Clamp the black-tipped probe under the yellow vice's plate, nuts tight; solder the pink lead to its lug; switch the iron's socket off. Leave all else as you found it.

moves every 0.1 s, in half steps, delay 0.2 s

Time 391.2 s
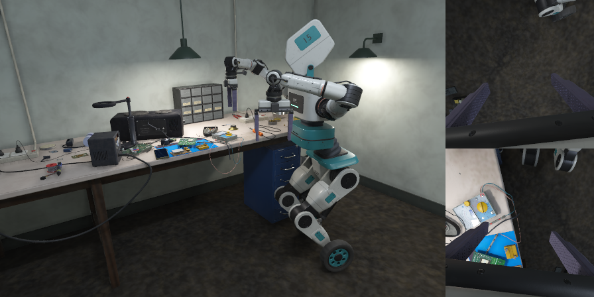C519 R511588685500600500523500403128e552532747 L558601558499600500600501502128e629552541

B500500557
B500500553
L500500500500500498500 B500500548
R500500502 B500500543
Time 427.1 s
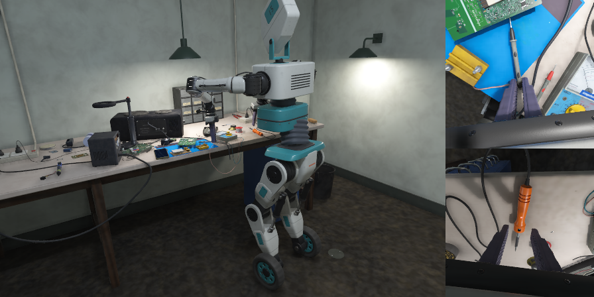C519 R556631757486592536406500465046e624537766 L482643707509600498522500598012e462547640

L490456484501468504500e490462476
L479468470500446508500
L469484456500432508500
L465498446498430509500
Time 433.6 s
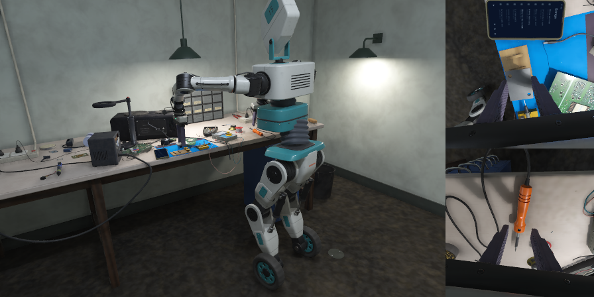C519 R556631757486592536406500465046e624537766 L439635672500600501455499589047e455539605

L573502541500494500500e502492543
L561502535500496500500e503490538
L547500528502496500500
L535502521500496498500
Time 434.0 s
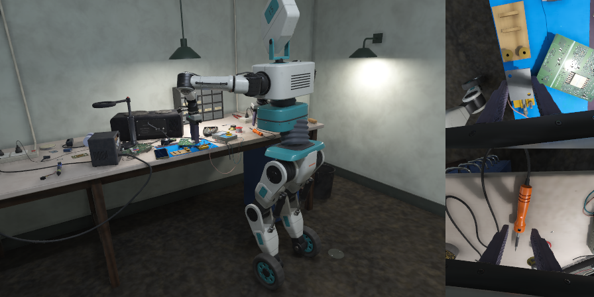C519 R556631757486592536406500465046e624537766 L457636682500600500451500587047e455538614

L521500512
hold
hold
hold
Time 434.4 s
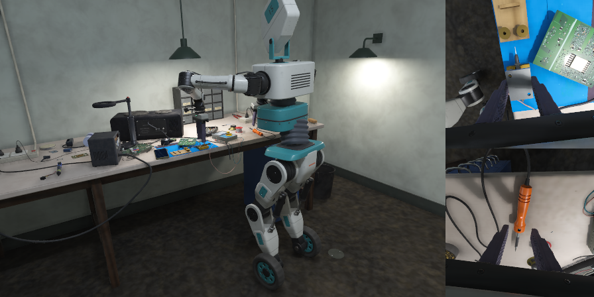C519 R556631757486592536406500465046e624537766 L463636686500600500449500586047e456538618

hold
L498504500
L498508498
L498512498
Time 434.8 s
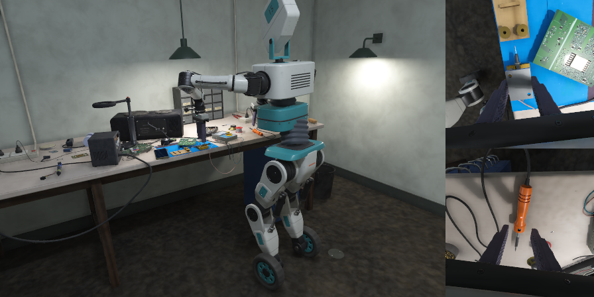C519 R556631757486592536406500465046e624537766 L463636686500600500449500586047e456538618

L500514500
L500516500
L500518500
L500516500
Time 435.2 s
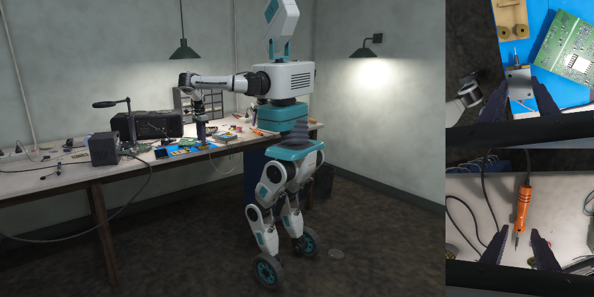C519 R556631757486592536406500465046e624537766 L463639686500600500449500586047e456540618

L500512500502500500515
L500508500
hold
hold
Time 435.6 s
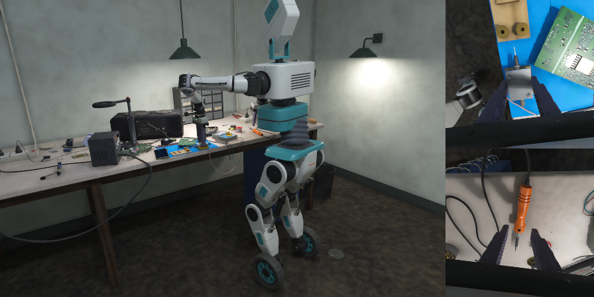C519 R556631757486592536406500465046e624537766 L463642686501600501449500586047e456542618

hold
hold
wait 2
L500480500500494500500
L498460498500484500471
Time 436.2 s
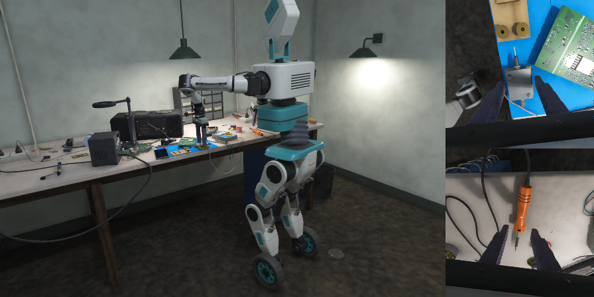C519 R556631757486592536406500465046e624537766 L463642686501600501449500586062e456542618

L485458487498460500500e499476480
L467468473498434500500e499478469
L452486460500418500500e498490455
L444504453500412500500e498502455
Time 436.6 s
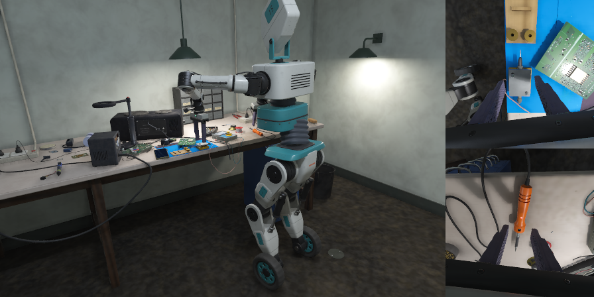C519 R556631757486592536406500465046e624537766 L459634683500600500426500568054e456537614

L442512452500414500500e499508459
L447512455500420500500e500504465
L455508463500434500500
L465506473500450500500
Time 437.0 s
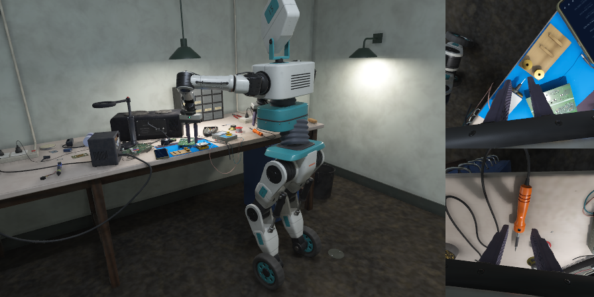C519 R556631757486592536406500465046e624537766 L447636673500600501400500509033e455538604

L482504486498474500500
L495502495498492500500
hold
L500500500
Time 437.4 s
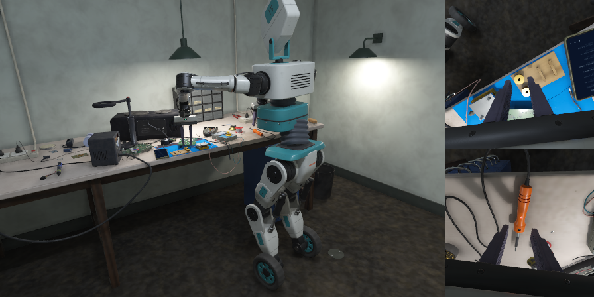C519 R556631757486592536406500465046e624537766 L442636669500600500401500486033e455539602

L500502500
L500520500
L502540502
L502540502
L500530500500500500467
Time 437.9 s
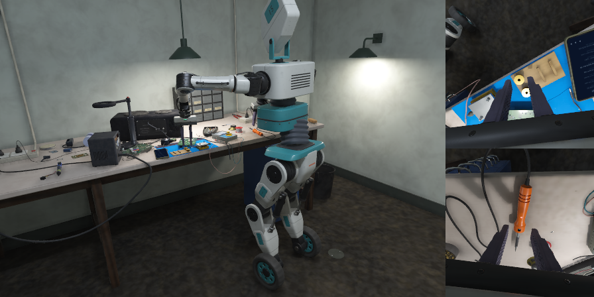C519 R556631757486592536406500465046e624537766 L443639669500600500401500486033e455540603

L500516500
L500506500
hold
hold
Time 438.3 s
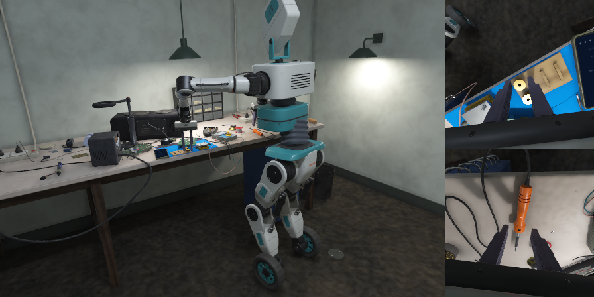C519 R556631757486592536406500465046e624537766 L443645669500600500401500486033e455542604

hold
hold
hold
L500484500500496500500
L500468500500486500500
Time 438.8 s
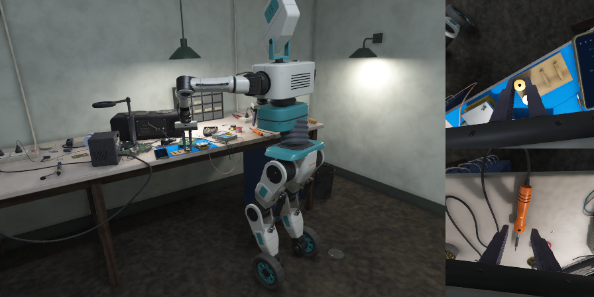C519 R556631757486592536406500465046e624537766 L443645669500600500401500486021e455542604

L500466500500460500500
L500472502500434500500e502480498
L505474503500416500500
L509472504500408500500
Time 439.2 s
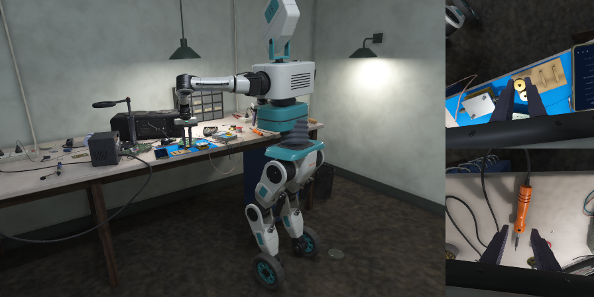C519 R556631757486592536406500465046e624537766 L443639669500600500409500458021e455539602

L516480507500406500500
L523488509500404500500e501490504
L527496512500404500500e501488512
L528500514502404500500e500492510
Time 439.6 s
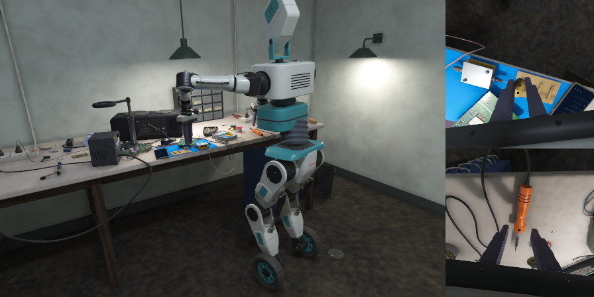C519 R556631757486592536406500465046e624537766 L446634671499600500459499409021e455537603

L529502512502404498500e500494510
L529502510500404498500
L527502512500402500500
L527502512500404500500
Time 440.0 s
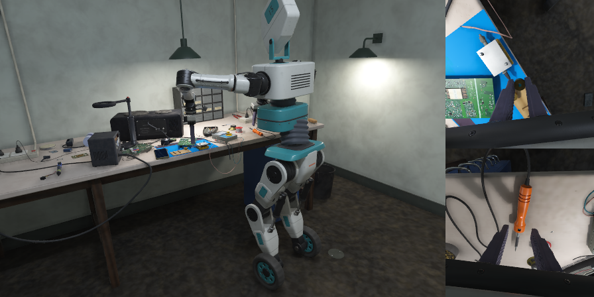C519 R556631757486592536406500465046e624537766 L452634673500600500530500405021e456536605

L523502511500416500500e501494512
L521504510500432500500e500494510
L512502506502460500500e500500508
L504500501500486500500
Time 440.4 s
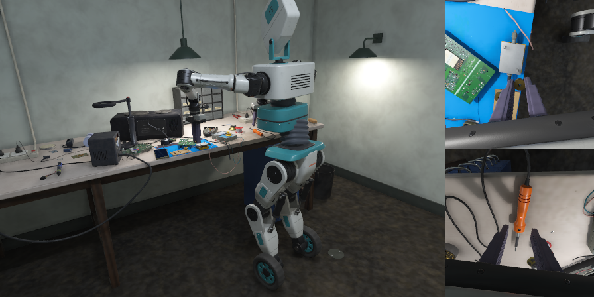C519 R556631757486592536406500465046e624537766 L458635676500600499580500441021e456535608

hold
L500500500500500500500
L500500502
L504500509
L510500518
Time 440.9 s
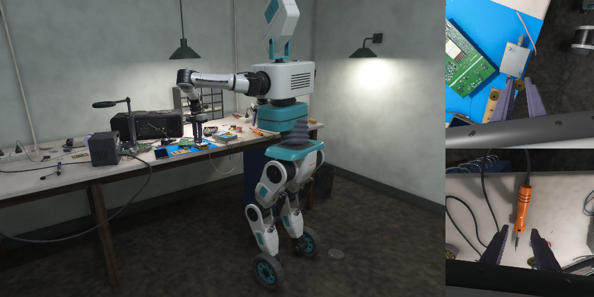C519 R556631757486592536406500465046e624537766 L458635676500600500584500446021e456535609

L512500518
L509502514
L504506507
L500508502
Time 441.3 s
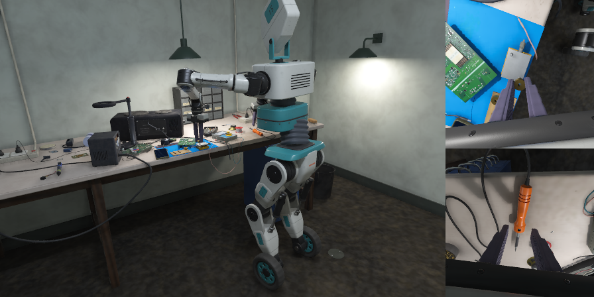C519 R556631757486592536406500465046e624537766 L460635679500600499584500446021e456535612

L500508500
L500508500
L500510500
L500510500
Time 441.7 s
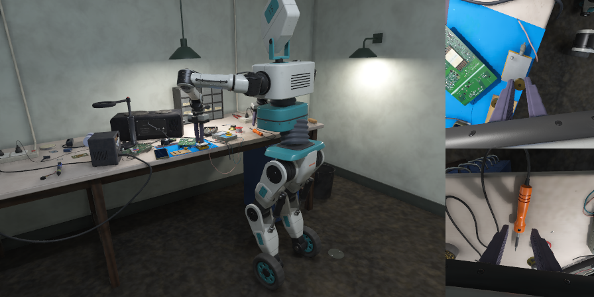C519 R556631757486592536406500465046e624537766 L460637680500600500584500446021e456536613

hold
hold
L500502500500546500500
L500502500500592500500e500500500
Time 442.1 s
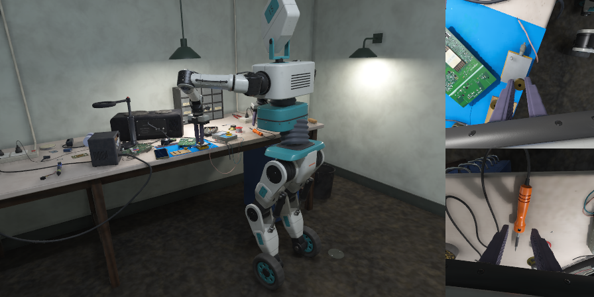C519 R556631757486592536406500465046e624537766 L460638680500600500584500446021e456537613

L500502500500608500500
L500502500500610500500
L500502500500610500500e500502500
L500502500500610500500
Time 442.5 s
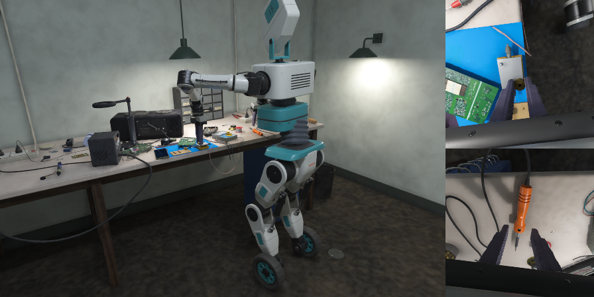C519 R556631757486592536406500465046e624537766 L460638680500600500534500406021e455537613

L500502500500610500500e500500500
L500502500500610500500
L500502500500610500500
L498502500500610500500e500502500
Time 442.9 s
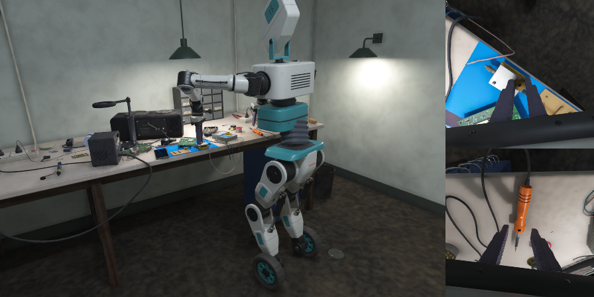C519 R556631757486592536406500465046e624537766 L460638680500600500454500411021e455537613

L498502500500610500500
L498502500500610500500
L498502500500610500500e500500500
L498502500500610502500
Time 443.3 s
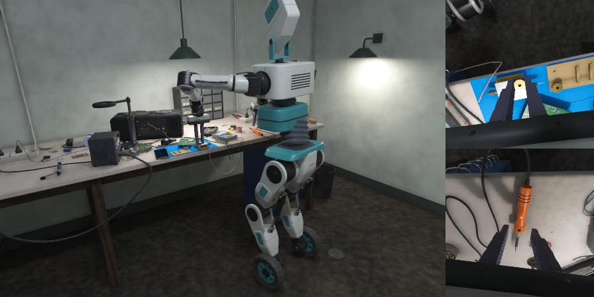C519 R556631757486592536406500465046e624537766 L460638680500600500403500475021e455538612

L498502500500610502500
L498502500500610500500e500500500
L498502500500610500500
L498502500500610500500
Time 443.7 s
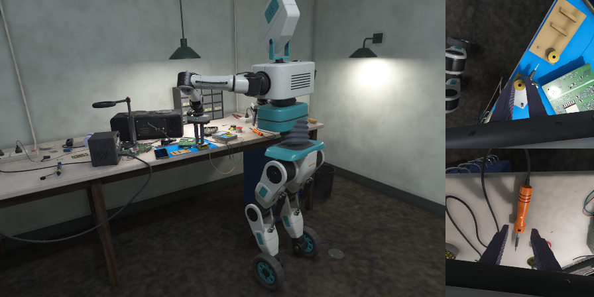C519 R556631757486592536406500465046e624537766 L460638680500600500416500555021e455538612

L498502500500610500500e500500500
L498502500500610500500
L500502500500610500500
L500502500500610500500e500500500
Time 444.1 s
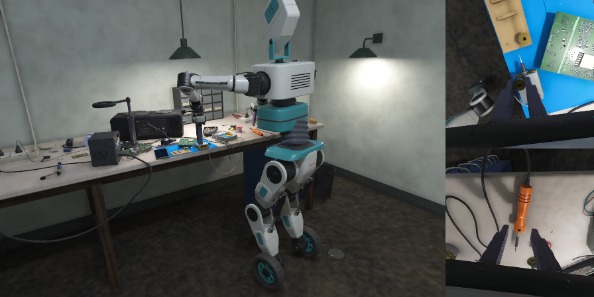C519 R556631757486592536406500465046e624537766 L460638680500600500485500599021e455539612

L500502500500610500500
L500502500500610500500
L500502500500610500500e500500500
L500502500500604500500
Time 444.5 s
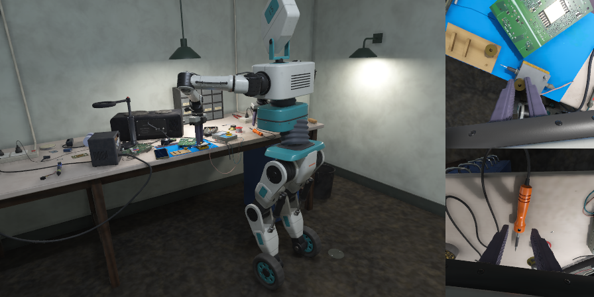C519 R556631757486592536406500465046e624537766 L460638680500600500563500578021e455539612

L500502500500572500500
L500502500500536500510
L500502500500514500500
hold
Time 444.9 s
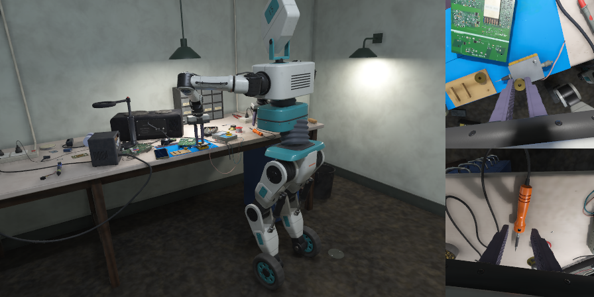C519 R556631757486592536406500465046e624537766 L460638680500600500596500528021e455539612

hold
L498500500500492500500
L500500500500454500500e500494502
L500500500500412500500
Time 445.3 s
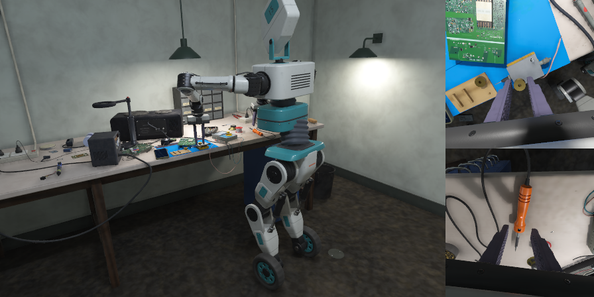C519 R556631757486592536406500465046e624537766 L460639680500600500598500521031e455540612

L500498502500394500500
L500500500500390500500e500496502
L500500500500390500500
L500498500500390500500
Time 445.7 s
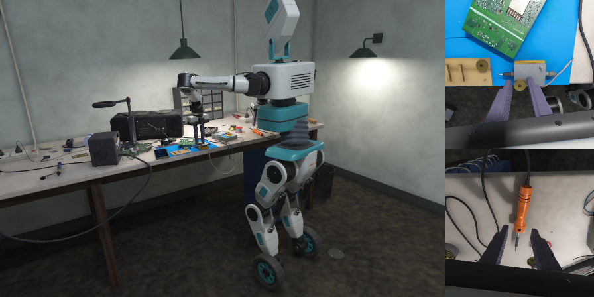C519 R556631757486592536406500465046e624537766 L460638680501600500565500576031e455539612

L500500500500390500500e500498500
L500500500500390500500
L500500500500390500500
L500500500500390500500e500498502
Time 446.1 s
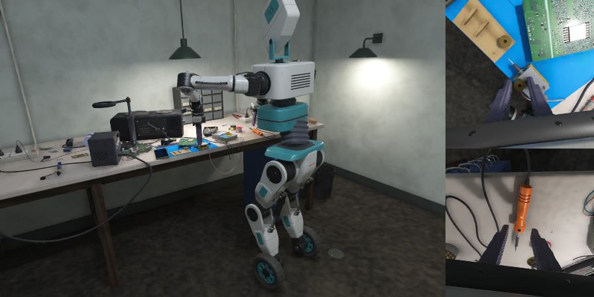C519 R556631757486592536406500465046e624537766 L460638680501600500487500599031e455539612

L500500500500390500500
L500498500500390500500e501494504
L500500498500390500500
L500500500500390500500
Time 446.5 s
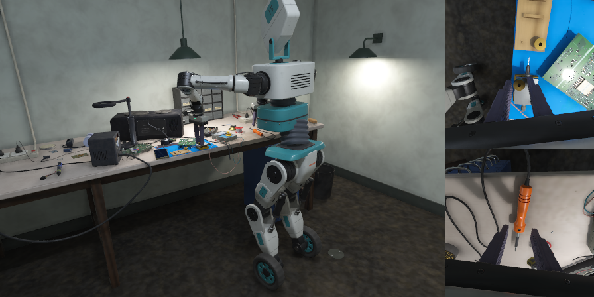C519 R556631757486592536406500465046e624537766 L460638680500600501418500557031e455538612

L500500500500390500500e501496504
L500500500500390500500
L502500500500390498500
L500500500500390498500e500496500
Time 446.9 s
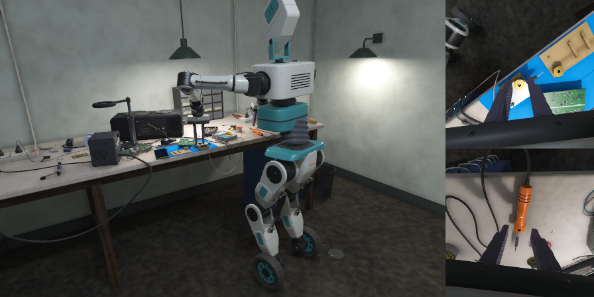C519 R556631757486592536406500465046e624537766 L460638680499600500403499477031e455538612

L500500500500390500500
L500500500500390500500
L500500500500390500500e500496502
L500500500500390500500
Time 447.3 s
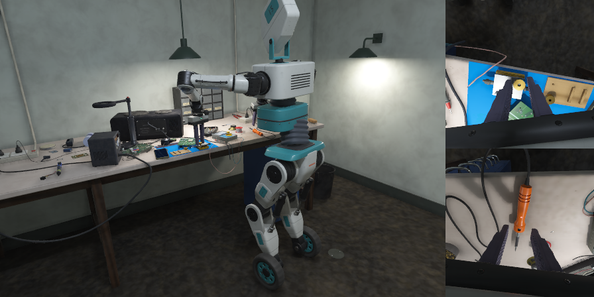C519 R556631757486592536406500465046e624537766 L460638680500600500451500413031e455538613

L500498500500390500500
L500500500500390500500e500496502
L500500500500390500500
L500500500500396500469
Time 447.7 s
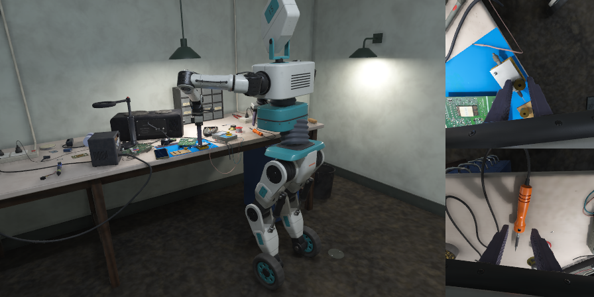C519 R556631757486592536406500465046e624537766 L460638680500600499532499405031e456537613

L500500498500428500500e500498502
L500500500500464500500
L500500502502486500500
hold
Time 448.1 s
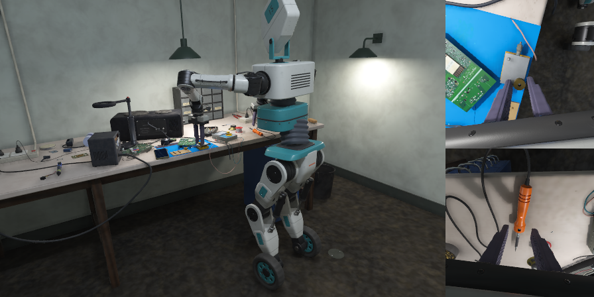C519 R556631757486592536406500465046e624537766 L460638680500600499582499443023e456536614

hold
hold
hold
L500500500500546500500
L500500500500594500500e500502500
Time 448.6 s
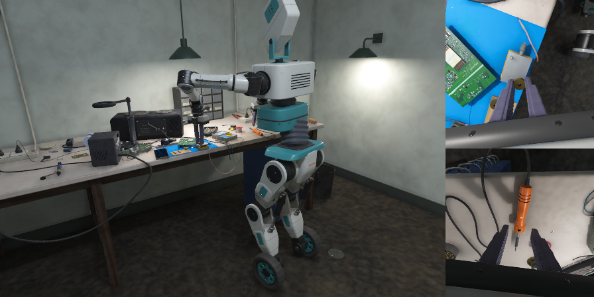C519 R556631757486592536406500465046e624537766 L460638680500600500584499446021e456536613

L500500500500610500500
L500500500500610500500e500498502
L500500500500610500500
L500500500500610500500
